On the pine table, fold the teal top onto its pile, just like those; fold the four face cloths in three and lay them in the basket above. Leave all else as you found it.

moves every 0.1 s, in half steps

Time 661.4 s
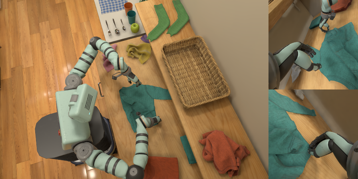C568 R523826322499600500594500535005t514532603i518548604m504551605e490763241 L489792378500600499410500544034t513484605i518437606m503437605e425770445

R496512500t499495502i500504501m500501501
R496512498
R498508499m500503501
R498502499
Rt500498500
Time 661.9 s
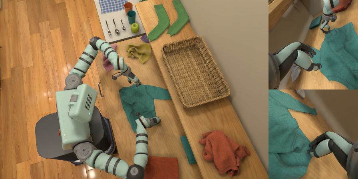C568 R523829322500600500594500535009t513529604i517551605m504551605e490765241 L489792378500600499410500544034t513484605i518437606m503437605e425770445

R498500499
Rt500497500
Rm500502501
R503500499
R508500497t500497501i501502501
R511500496i501503501
R513500495
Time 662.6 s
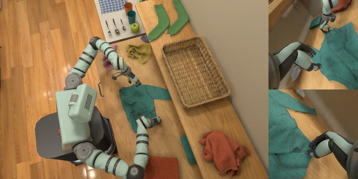C568 R524829322500600500594500535011t513527604i518550605m504551605e490765241 L489792378500600499410500544034t513484605i518437606m503437605e425770445

R516500494
R516500494i500504500m500503501
R516500494
R516500494t500499500
R516500494m499502501
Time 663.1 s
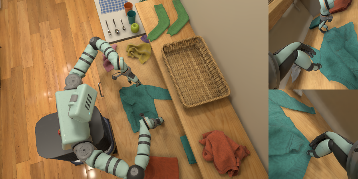C568 R529829321499600500594501535013t513526605i518553605m504552605e491766241 L489792378500600499410500544034t513484605i518437606m503437605e425770445

R518502495
R516502494i499501501
R514500493t500504499i499500500m500500501
R513500495t501509498i500496499m501498500
R512502497t501513496i500493498m501496499
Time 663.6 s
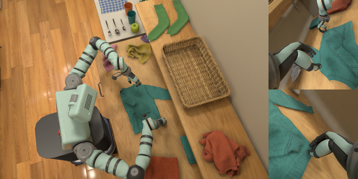C568 R533829320499600500594500535008t513530604i517551605m503550605e491767241 L489792378500600499410500544034t513484605i518437606m503437605e425770445

Rt501510497m500498499
Rt500503499i500499500
R499498497t499498501i500502501m500501501
Rt499496502m500502501
Rt499496502i500503501
R498490499t500496501
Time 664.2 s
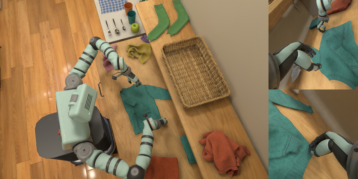C568 R534829319499600500594500535001t513534603i517548604m504547604e491767241 L489792378500600499410500544034t513484605i518437606m503437605e425770445

R497482501t500497501m500501501
R497476501
R497476501t500495501i500502501m500503501
R497484501e499488506
R497492501e501494507
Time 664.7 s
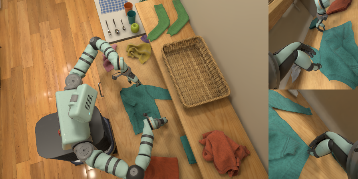C568 R534825320499600500594500535009t513529604i518551605m504550605e490764241 L489792378500600499410500544034t513484605i518437606m503437605e425770445

hold
Rm500501500
hold
hold
R492490503501494498500t500495500i500505500m500505500
R488482508501486498500t500489500i500510500m500510500
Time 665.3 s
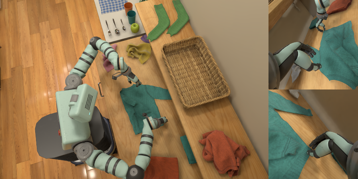C568 R533824320500600501593500538016t513525605i518554606m504554605e490764241 L489792378500600499410500544034t513484605i518437606m503437605e425770445

R487480509500480500500t500484500i500515500m500515500
R485480513500478500500t500482500i500517500m500517500
R483482514500478500500
R480486515500476500500
R477492516500474500500
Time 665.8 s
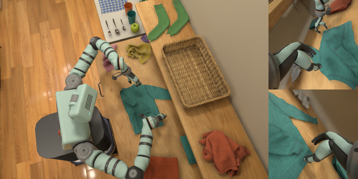C568 R529820324500600500582500557054t513506605i518573606m504573605e489763240 L489792378500600499410500544034t513484605i518437606m503437605e425770445

R474498519500472500500i500501500m500501500
R470506522500470500500
R470510522500470500500
R480512515502478501500
R488512508502488501500
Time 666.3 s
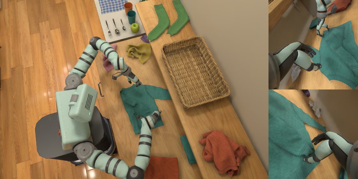C568 R523823329500600500566500575055t513505605i518573606m504573605e490766240 L489792378500600499410500544034t513484605i518437606m503437605e425770445

R495514502
R497516501
R498516499
R498514499
hold
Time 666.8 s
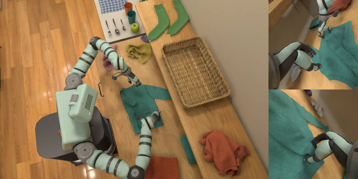C568 R523828330500600501565500576055t513505605i518573606m504573605e491769240 L489792378500600499410500544034t513484605i518437606m503437605e425770445

R496500498
hold
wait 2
Rt500504500i500498500m500496500
Rt500505500i500497500m500495500
Rt500505500i500497500m500495500
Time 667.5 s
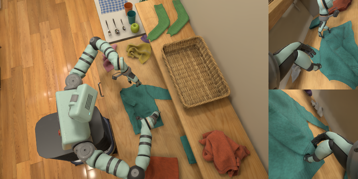C568 R523828330500600501566500576049t513509605i518571606m504570605e491769240 L489792378500600499410500544034t513484605i518437606m503437605e425770445

Rt500504500i500496500m500495500
Rt500504500i500496500m500495500
Rt500504500i500496500m500495500
Rt500504500i500495500m500495500
Rt500504500i500495500m500495500
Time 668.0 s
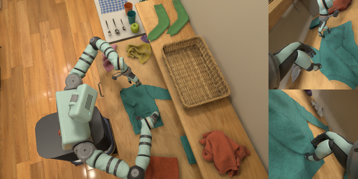C568 R523828330500600501566500576037t513514605i518565606m504562605e491769240 L489792378500600499410500544034t513484605i518437606m503437605e425770445

Rt500504500i500494500m500495500
Rt500504500i500494500m500495500
Rt500504500i500494500m500495500
Rt500504500i500493500m500495500
Rt500505500i500493500m500495500
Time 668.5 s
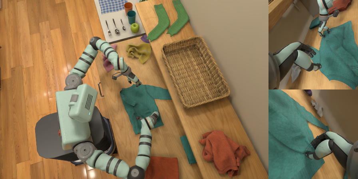C568 R523828330500600501566500576022t513520605i518555606m504554605e491769240 L489792378500600499410500544034t513484605i518437606m503437605e425770445

Rt500505500i500493500m500495500
Rt500505500i500493500m500494500
Rt500505500i500493500m500494500
Rt499505500i500493500m500494500
Rt499506500i500492499m500494500
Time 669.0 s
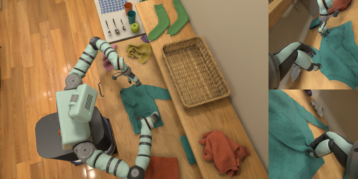C568 R523828330500600501566500576006t513527605i518545606m504546606e491769240 L489792378500600499410500544034t513484605i518437606m503437605e425770445

Rt500506500i500492498m500494500
Rt500506500m500494500
Rt500507499m500494499
Rt500506498m500497498
Rt501513496i499492497m500495497
Rt502519493i498488495m501493496
Rt502522492i498486494m501492496
hold
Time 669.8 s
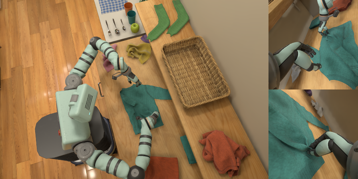C568 R523828330500600501566500576000t512529605i517541605m504542606e491769240 L489792378500600499410500544034t513484605i518437606m503437605e425770445

hold
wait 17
R495488497
R491476496500502500500
R489470495
R487466494500504500500
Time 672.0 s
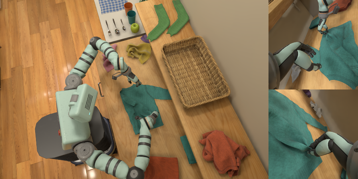C568 R521823329500600501566500575000t512529605i517541605m504542606e490767239 L489792378500600499410500544034t513484605i518437606m503437605e425770445

R489468495
R491474496500502500500
R493484497
R496492498
hold
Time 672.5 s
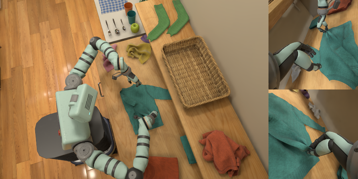C568 R520819328500600501568500574000t512529605i517541605m504542606e489764238 L489792378500600499410500544034t513484605i518437606m503437605e425770445

hold
R488490492498504499500
R476482485498506499500
R472480480500508500500e490482484
R468484479500508500500e487484485
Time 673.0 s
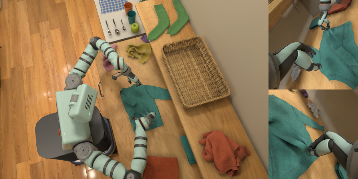C568 R516817325500600500571500571000t512529605i517541605m504542606e487762236 L489792378500600499410500544034t513484605i518437606m503437605e425770445

R464492477500510500500e488490483
R461500475499514502500
R460508473499516502500
R461516471500516500500
R469520477500512500500
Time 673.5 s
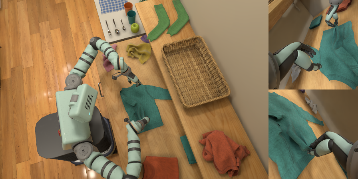C568 R505819318500600501580499560000t512529605i517541605m504542606e483760230 L489792378500600499410500544034t513484605i518437606m503437605e425770445

R480520482500508500500
R486520487500506500500
R492522490499504502500
R494522493499502502500
R496520494500502500500
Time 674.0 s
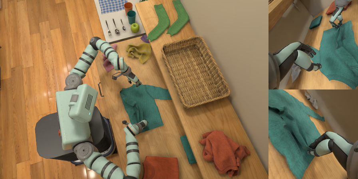C568 R503825315500600501582500557000t512529605i517541605m504542606e483762229 L489792378500600499410500544034t513484605i518437606m503437605e425770445

R495510496
hold
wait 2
Rt502518494i499490496m499495497
Rt501504497i501505500m499507499
Rt501488499i501521501m499523500
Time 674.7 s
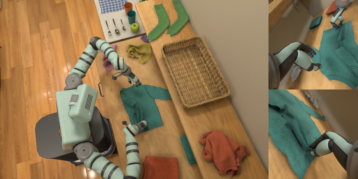C568 R502826315500600500583500556000t512529605i516541605m503542606e483763228 L489792378500600499410500544034t513484605i518437606m503437605e425770445

Rt501482499i501524501m500525500
Rt500482500i501521499m500517499
Rt500490500m501508499
hold
Rm500501500
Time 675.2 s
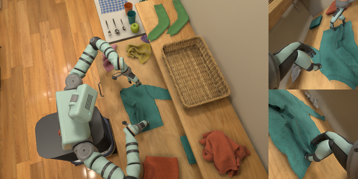C568 R502826315500600500583500556044t512511604i518567606m504568605e483763228 L489792378500600499410500544034t513484605i518437606m503437605e425770445

hold
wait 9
R500490500
R500482500
R500478500
R500476500
